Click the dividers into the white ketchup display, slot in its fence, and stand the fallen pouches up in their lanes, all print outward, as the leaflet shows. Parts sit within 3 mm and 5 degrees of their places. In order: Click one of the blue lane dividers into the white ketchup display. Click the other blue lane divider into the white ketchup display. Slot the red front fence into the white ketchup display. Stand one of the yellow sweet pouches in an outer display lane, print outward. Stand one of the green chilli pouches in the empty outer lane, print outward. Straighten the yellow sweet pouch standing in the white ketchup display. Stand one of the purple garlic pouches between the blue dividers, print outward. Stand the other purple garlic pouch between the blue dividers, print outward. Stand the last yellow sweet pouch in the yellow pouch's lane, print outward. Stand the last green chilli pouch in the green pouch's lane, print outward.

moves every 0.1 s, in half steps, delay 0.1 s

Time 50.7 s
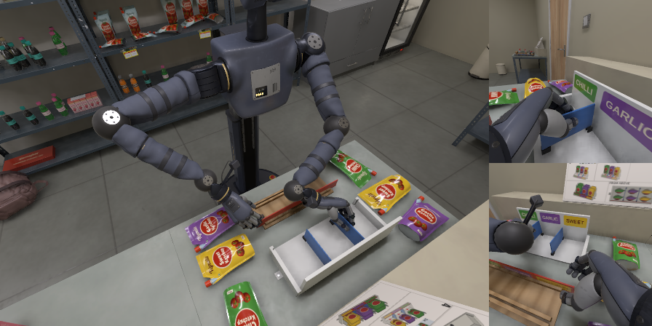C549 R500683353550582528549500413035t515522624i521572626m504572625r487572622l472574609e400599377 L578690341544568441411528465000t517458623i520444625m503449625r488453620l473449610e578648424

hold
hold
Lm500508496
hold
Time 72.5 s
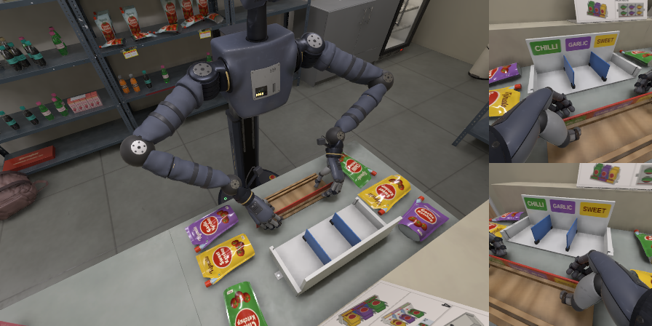C549 R518699360550582529549501413035t515522624i521572626m504572625r487572622l472574609e414617368 L566698386450582473451499587028t516475625i521432626m504433626r487428621l473426610e632632474

Lt503477495i500514495m500511497
Li499514494m501511497
Lt502485495i499512495m501511497
Lt503476490i499513493
Lt503472487i499513493
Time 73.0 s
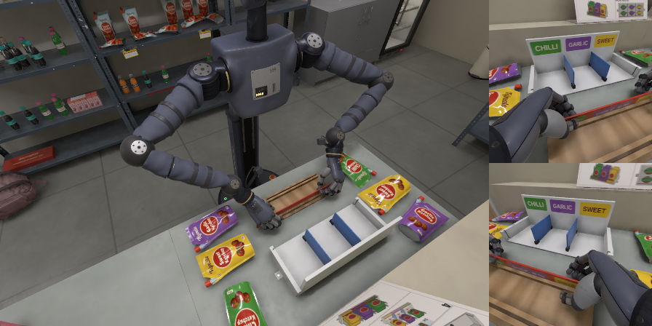C549 R518699360550582529549501413035t515522624i521572626m504572625r487572622l472574609e414617368 L566698386450583473451499587001t517460624i522446622m504441626r487428621l473426610e632632474

Lt502471486
Lm501511495
Li497514493
hold
hold
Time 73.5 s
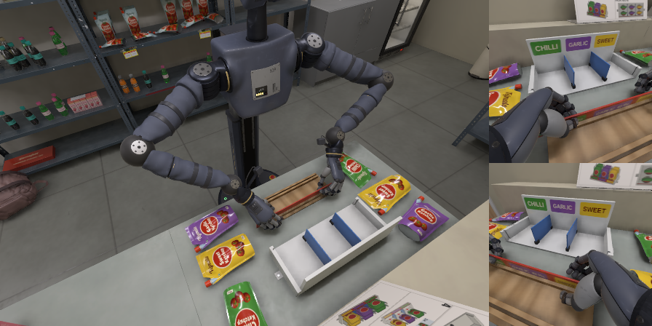C549 R518699360550582529549501413035t515522624i521572626m504572625r487572622l472574609e414617368 L566698387450583473451499587001t517458624i522445622m505440626r487428621l473426610e632632474

hold
Rt501507500i500493500m500493500
Rt502518499i501489498m499492500
Rt502520498i501485496m499491500
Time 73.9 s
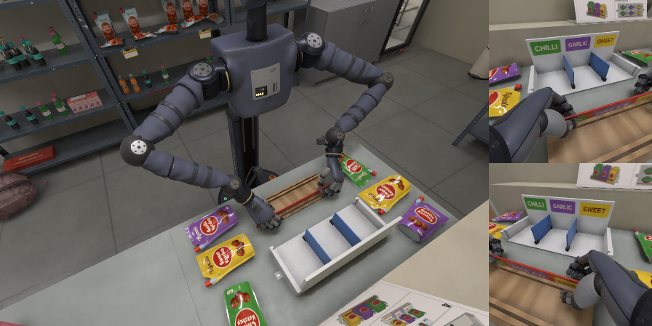C549 R518699360550582529549501413028t515525624i521568626m504569625r487572622l472574609e414617368 L566698387450583473451499587001t516458623i520445622m505440626r487428621l473426610e632632474

Rt503521496i500486495m500491499
Rt502514497i499487495m500490498
Rt502516495i499488495m501490497
Rt503523491i499487494m501489497
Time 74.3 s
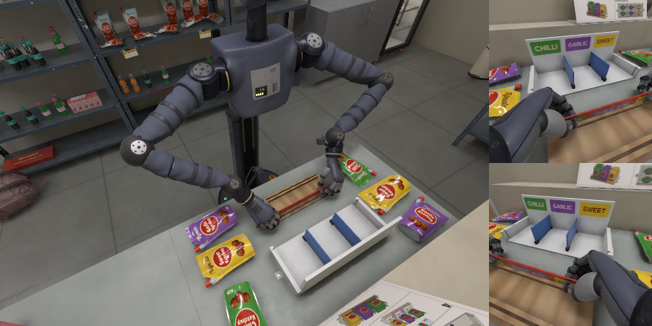C549 R518699360550582529549501413002t517541623i521556622m504560625r487572622l472574609e414617368 L566698387450583473451499587001t516458623i520445622m505440626r487428621l473426610e632632474

Rt503528487i499487493
Rt503529486
hold
Rm500489495
hold
R502498501 L500496500
R502482501 L500482500
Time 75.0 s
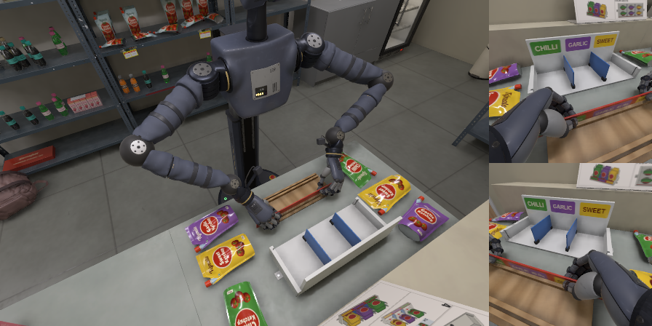C549 R518698360550582528549500413001t518542624i523555622m504560626r487572622l472574609e414617368 L566698387450583473451499587001t516458623i520445622m505440626r487428621l473426610e632632474

R504462498 L502462497
R509446482e505450489 L511442483
R520444465 L519444467m500507497e510454480
R532458440 L533458443
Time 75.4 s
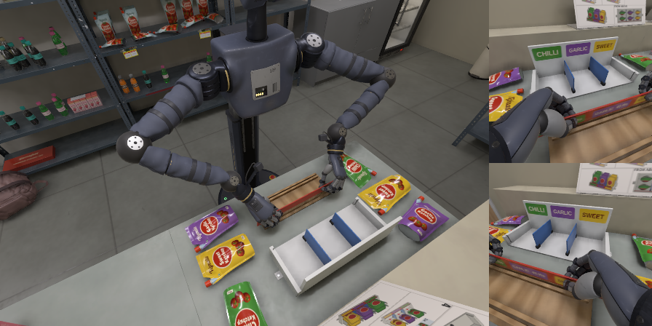C549 R519692359550582528549501413000t518544623i523557622m504557625r487572622l472574609e414612367 L566691385450582473451499587000t516457623i520444622m505444625r487428621l473426610e633628474

R540474424 L541474422499500502500
R541488422499500502500 L543488420497500501500
R538494431497500501500 L538494431e491480458
R527498451 L527498451
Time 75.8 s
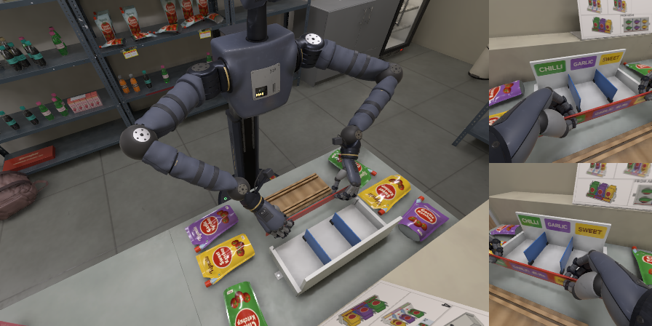C549 R527685344550582529549501413000t518544623i523557622m504557625r487572622l472574609e424603361 L575685370450582473451499587000t516457623i520444622m505444625r487428621l473426610e633622467

R518498469 L518500469
R508500484 L510500485
R502500494 L503500495
R500500500
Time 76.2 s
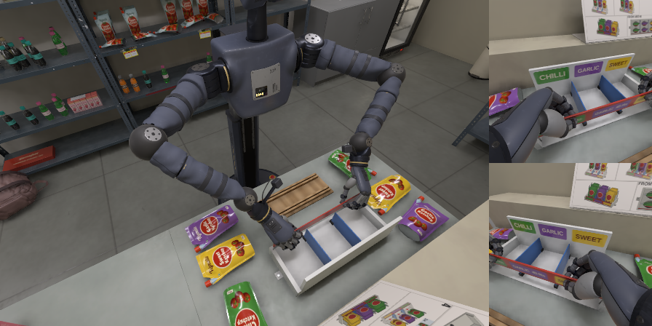C549 R531685336550582528549500413000t518544623i523557622m504557625r487572622l472574609e431601359 L579685363450582472451499587000t516457623i520444622m505444625r487428621l473426610e632619462

R500500500 L500500500
hold
hold
R499506502494500498500 L500508500494500498500
R496510502491500496500 L497516501491500496500
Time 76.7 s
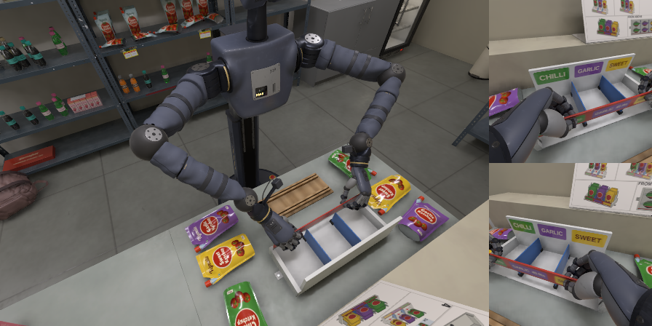C549 R531685336550582527549500413000t518544623i523557622m504557625r487572622l472574609e431601359 L579685362450582472451500587000t516457623i520444622m505444625r487428621l473426610e632619461

R496512502492502497500 L496518502
R497512501 L497514501
R502510501500500500500 L503508499
R504506501 L504504501
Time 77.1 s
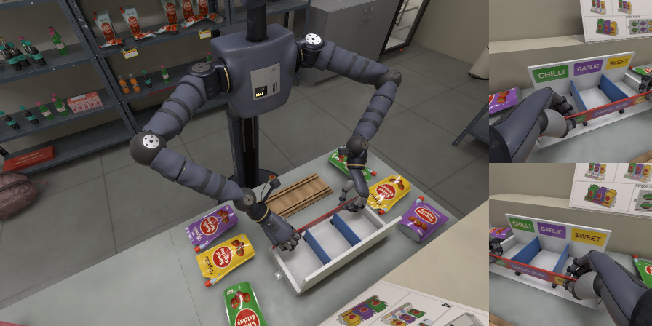C549 R531688336551583523548495412000t518544623i523557622m504557625r487572622l472574609e428608360 L579689362451582469451504587000t516457623i520444622m505444625r487428621l473426610e631624463

R503508502 L503506502
R501512503 L502512501
R500518500501500498500 L500516500
R498524499502500497500 L498518499499500497500
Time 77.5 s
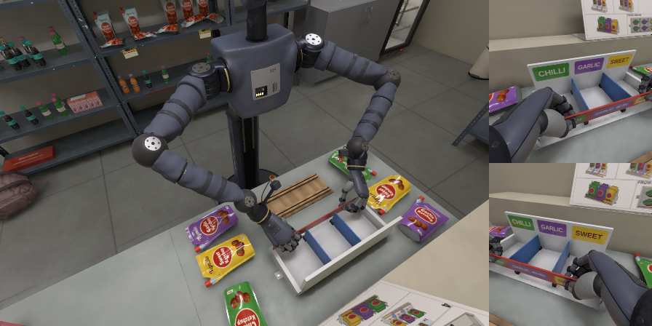C549 R531690336551583524548495413000t518544623i523557622m504557625r487572622l472574609e428610360 L579691362451582469451504587000t516457623i520444622m505444625r487428621l473426610e631625463

R498516499
L500502500501500498500
hold
L500500500
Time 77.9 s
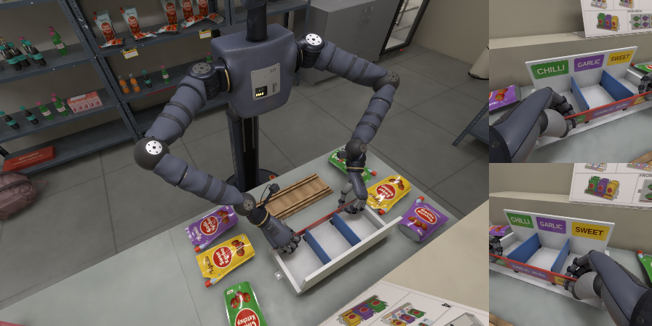C549 R531693336552582525548496413000t518544623i523557622m504557625r487572622l472574609e428613360 L579693362452582469451504587000t516457623i520444622m505444625r487428621l473426610e631627463

R500502500 L500504500
R500516500 L500516500
R500528500 L500528500
R500528500 L500528500
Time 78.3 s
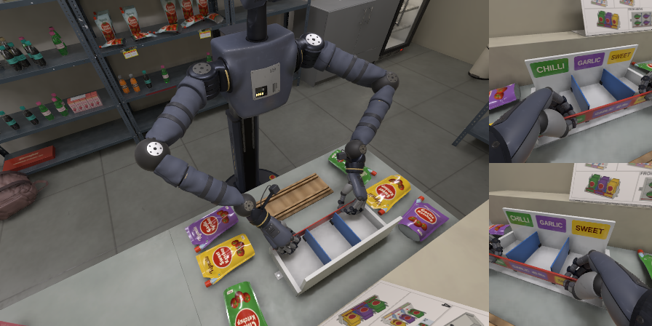C549 R531695336552582525548496413000t518544623i523557622m504557625r487572622l472574609e428614360 L579695362453582469451504587000t516457623i520444622m505444625r487428621l473426610e630627462

R500520500 L500520500
hold
R500502500
hold
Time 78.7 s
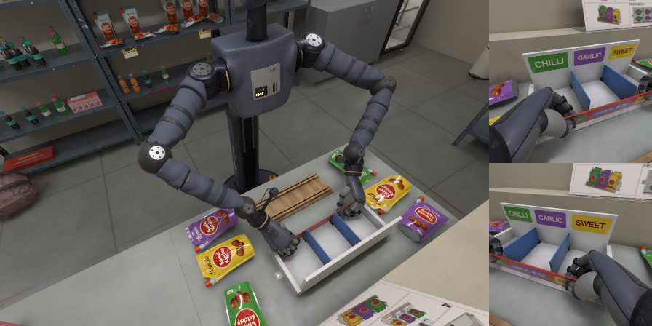C549 R531699336552582525548495413000t518544623i523557622m504557625r487572622l472574609e429618361 L579698362452582469451505587000t516457623i520444622m505444625r487428621l473426610e629631463

hold
L500502500i500515493
Lt503483493i500502498m500502498r500499500
Lt500513504i500472503m500480502r500489501l499496500
Lt498550500i501448497m499451497r500474499l499484498
R500502500 Lt500573488i502432485m499438489r500456491l496462487
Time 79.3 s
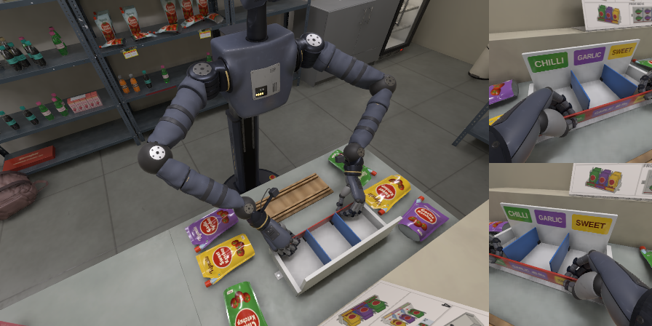C549 R531699336552582524548495413000t518544623i523557622m504557625r487572622l472574609e429618361 L579698363453582469451504587013t516461625i519431624m505434626r487422622l472424610e629631463

Lt499565481m499449484r501457486l496460481
Lt498536482m500473487l498470480
Lt500513490i500492495m500487492r500487493l501486487
Lt500505495m500494495r500492494
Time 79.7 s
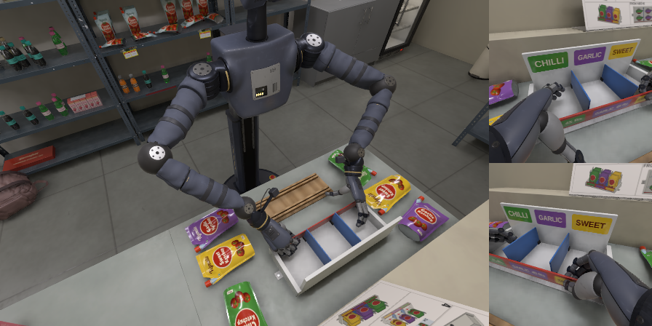C549 R531699336552582525548495413000t518544623i523557622m504557625r487572622l472574609e428618361 L579699362453582469451504587096t514533609i521372608m504374612r488376609l468381590e629631462

Ri498486493 Li500499499m500496497l500496494
Rt502516493i499498498m500497498r500501500
Rt498486503i501526502m500519501r500511500l500504500
Rt499446499i500555495m499548497r500531497l498517498 Ll500498497
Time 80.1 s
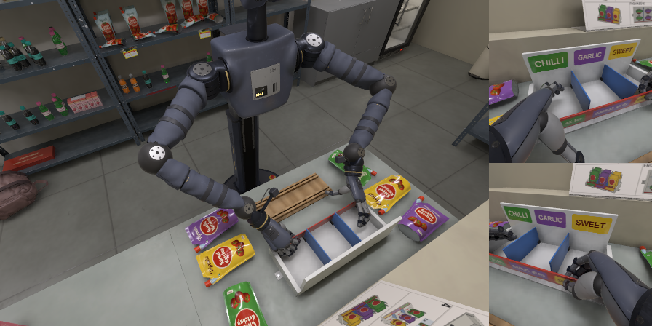C549 R531699336552582525548495413000t518544623i523559622m504558625r487573622l472574609e428618361 L579698362453582469451504587096t515537606i521370607m504370608r488369604l470377586e629631462

Rt498424487i500563488m500561489r500543491l497532491
Rt496436483i497544486m500551485r500545483l496542480
Rt497465483i498523488r501530485l497534477
Rt499488491i498510494m500513492l500519482
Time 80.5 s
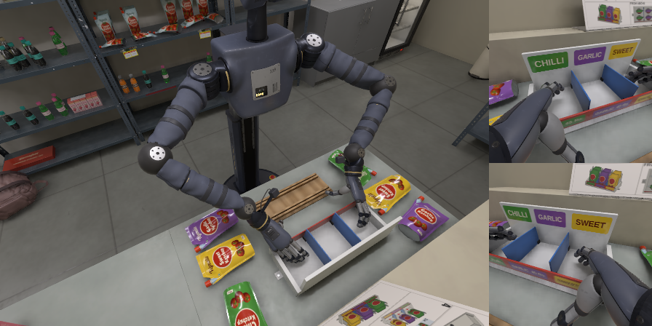C549 R531699336552582525548496413096t515471613i522623612m504621614r487621611l469613596e428619361 L579699362452582469451504587096t515537606i521370607m504369608r488369604l470377586e629631462

Rt501495495m500506495
R500500500
Rt501502501i500496503m500497502r500498502l502497504 Lt500497502i500502502m500503502r500502502l501503504
R500484500t500510509i500487510m500489510r500490509l502490510 L500486500t500490508i500511509m500511509r500511509l502511511
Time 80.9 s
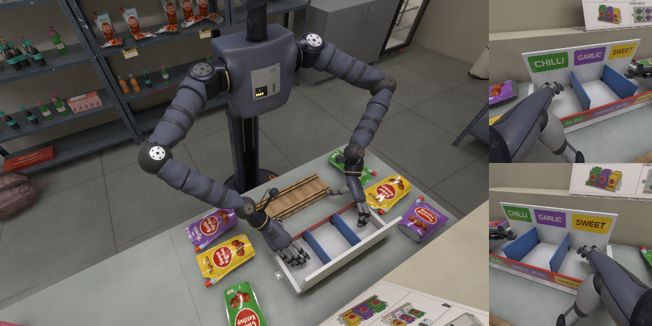C549 R531699336552582525548495413096t515464607i521630608m504630608r488630605l470623586e428619361 L579699362453582469451504587096t515537606i521370607m504370608r488369604l470377586e629631462

R500464500t500512509i500486510r500489510l502489511 L500466500t500488510i500512510m500512510r500512510e508474498
R503444502t500511508i500488509m500488509r500488509l501496504e500450493 L501444503i500512509m500511509r500512509l501505505e515456503
R513434506498502499500t500507504i500494504m500494504r500494504l500496503e503444492 L503432509500502500500t500493505i500505504m500505504r500505504l500503502e518450509
R540436512496504499500t500504503m500495503r500495503 L514430533500506500500t500495503i500505503m500505503r500505503e524446533
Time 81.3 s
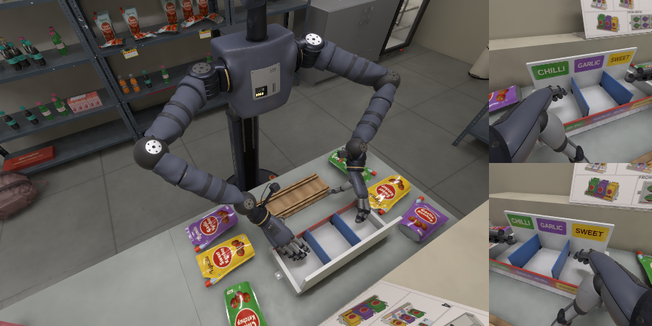C549 R532690336553582524548495412096t515476616i521615619m504617619r488618615l472613596e428613360 L579690363452582469451505587096t515525616i521383617m504382619r488382615l472387596e631626463

R571446523494506501500t500503502m500499500 L527434558500508500500t500496502e530442560
R591454529496508502500t500499499i500495502m500497501 L537442575500510500500i500504502e530440582
R598462529497508505500t500494496i500500501m500499501 L540450581499512502500t500507496i500501501m500501501e523444589
R600466527497506505500t500499500 L541454584499512502500t500501500
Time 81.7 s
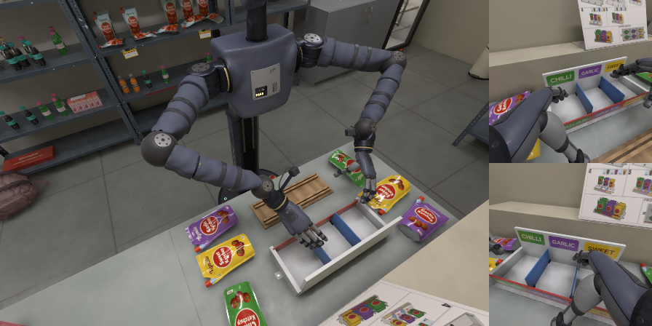C549 R547679341553583519543493410096t515479618i521611621m504614621r488615617l472611597e437606357 L585676376451583472456505590096t515520619i521387620m504386621r488386617l472389597e637614474

R598464526497506505500t500509503i500497501m500499500 L540456586502514501500t500493502i500503501m500502500
R595464526498506506500t500501501i500500499m501500500 L540458586503514499500t500499500i501500500m500501500
R593464525498506506500t500502500 L540460581500514500500t500497501i500501500
R590466523498506506500m500501500 L540462578500512500500t500505498i500498499m500499500
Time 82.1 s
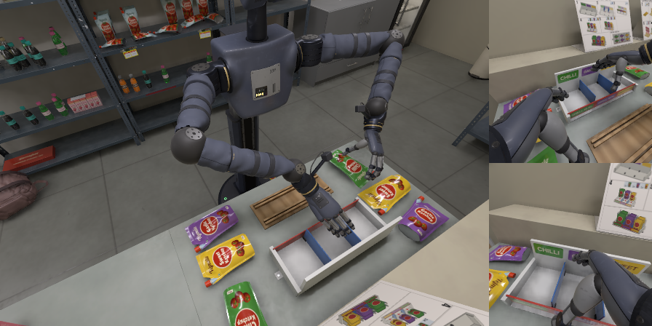C549 R568672346550585516540493408096t515481619i521611621m504613621r488614617l472611597e458601355 L594667394449583477465505594096t515520619i521388621m504387621r488386617l472389597e638602496

R586470523498506506500e599462517 L536462573500512500500t500499501i500501500e475512603
R567476518497504505500e581464519 L525470560502510501500t500493503i500504502m500502501e477524583
R546482511498504503500e552482515 L516482541502508501500t500485505i500508503m500504501
R521492504 L507490519t500501499i500498499m500499500
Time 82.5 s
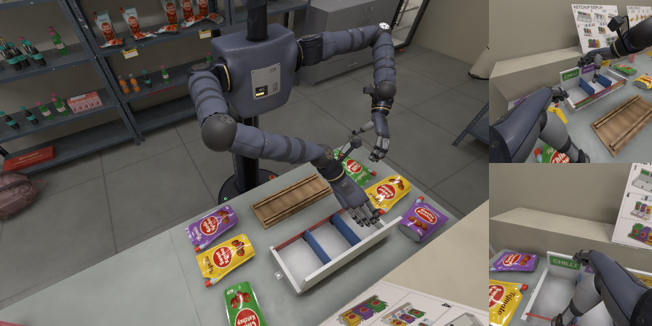C549 R585666351547588512537494407096t515481619i521613620m504613621r488614617l472611597e478595358 L600660409447582480472505596096t515517620i521390621m504388621r488386617l472389597e634603517

Lt501505498i500495498
R499500497
R500500500
hold
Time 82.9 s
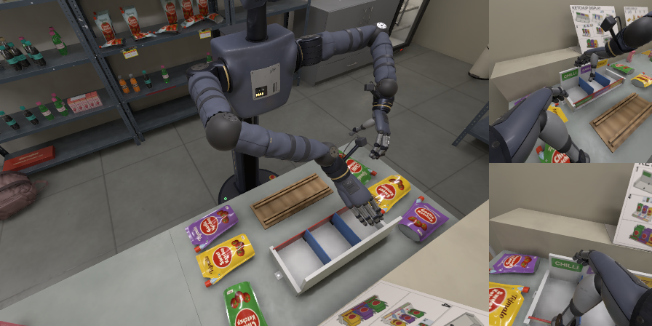C549 R586665351547588512536494407096t515481619i521613620m504613621r488614617l472611597e481594359 L601659410447582481473504596096t515519619i521387620m504386621r488386617l472389597e633603520

L502500501
B500500502
B500500514
B500500532
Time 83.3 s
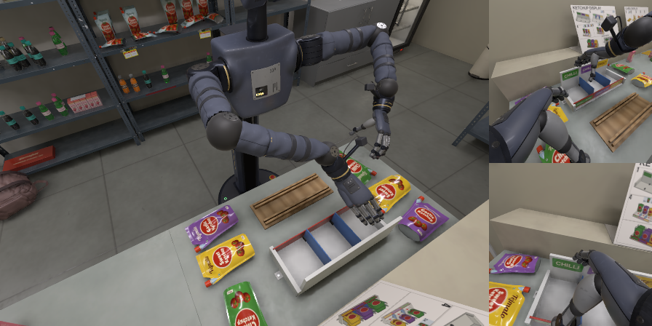C549 R587665351547588512536494407096t515481619i521613620m504613621r488614617l472611597e481594359 L601659411447582481473504596096t516519619i521387620m504386621r488386617l472389597e633603520

R504500505 L502500504 B500500549
L505500508 B500500557
B500500557
B500500549
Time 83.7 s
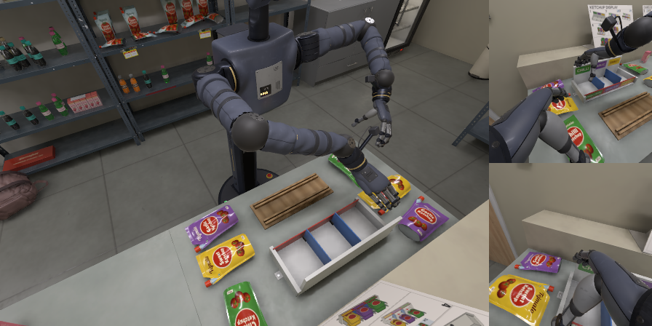C549 R605665366544588519550494413096t515481619i521613620m504613621r488614617l472611597e497594358 L610659427450582473459504591096t516519619i521387620m504386621r488386617l472389597e626604537

B500500534
L496500495 B500500515
R496500495
hold
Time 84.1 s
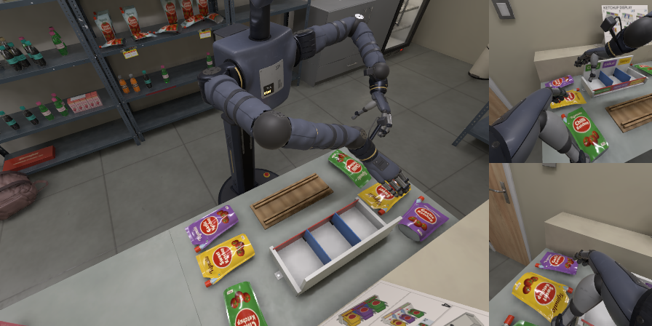C549 R614665376543588523557494418096t515481619i521613620m504613621r488614617l472611597e510594359 L614659437452582469451505587096t516519619i521387620m504386621r488386617l472389597e619604551

L499500497
hold
hold
hold
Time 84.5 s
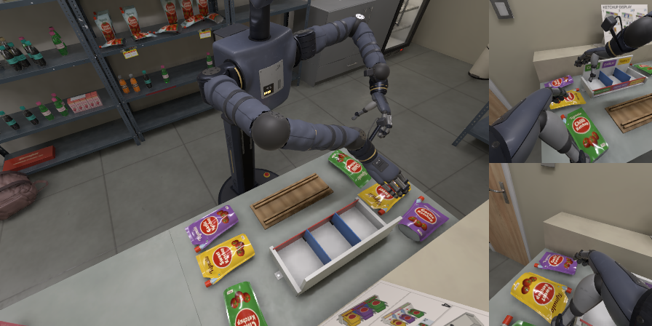C549 R614665375543588523556494418096t515481619i521613620m504613621r488614617l472611597e509594358 L614659436452582469451504587096t516519619i521387620m504386621r488386617l472389597e620603550

hold
hold
R500508500e500510500 L500508500e500510500
R500524500e500524500 L500524500e500524500
R500540500e500540500 L500540500e501538498
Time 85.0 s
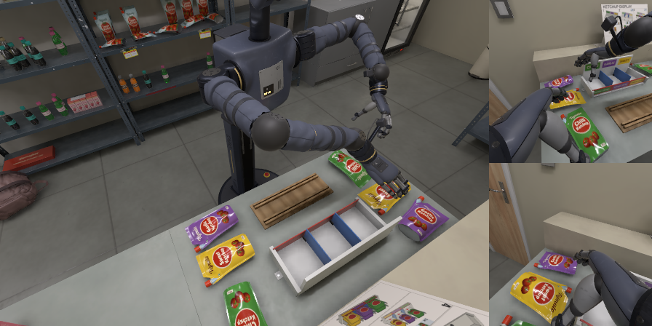C549 R614667375543588523556494418096t515481619i521613620m504613621r488614617l472611597e509595358 L614660436452582469451504587096t516519619i521387620m504386621r488386617l472389597e620604550

R500552500e500550500 L500552500e501542498
R500552500e500550500 L500552500e501544498
R500548500e500546500 L500546500e501544498
R500542500e500544500 L498542499e500544500
